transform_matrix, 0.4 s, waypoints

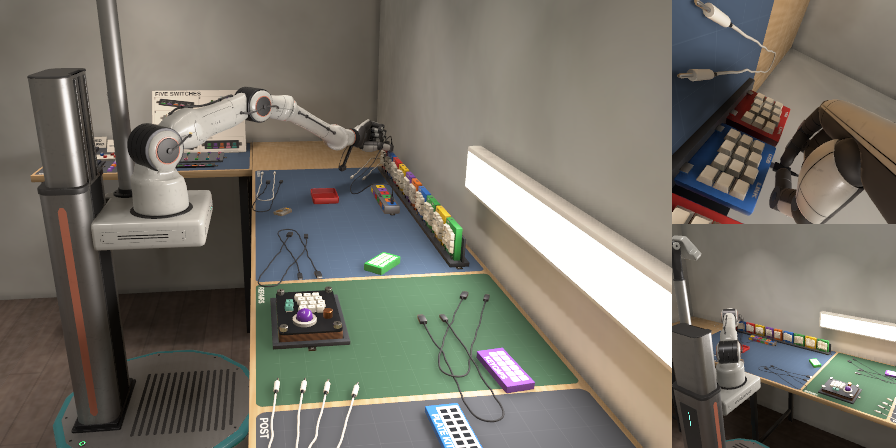R 858 614 127, 98 1 -21, -1 100 3, 0, tips 24 54 155, 26 80 157, 9 64 89, -14 61 79, -31 59 72. Base. Camera 353 -1647 659, 12 93 -35, 99 -12 1
matrix: -0.214 -0.005 0.977 0.858 0.029 0.999 0.012 0.614 -0.976 0.031 -0.214 0.127; gripper: 0.000; thumb: 0.024 0.054 0.155; index: 0.026 0.080 0.157; middle: 0.009 0.064 0.089; ring: -0.014 0.061 0.079; little: -0.031 0.059 0.072
base: 0.000 0.000 0.000

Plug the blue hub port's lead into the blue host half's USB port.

matrix: -0.216 -0.045 0.975 0.856 0.020 0.999 0.050 0.615 -0.976 0.030 -0.215 0.124; thumb: 0.026 0.063 0.151; index: 0.027 0.071 0.152; ring: -0.015 0.062 0.078; little: -0.030 0.059 0.072
base: 0.000 0.000 0.001
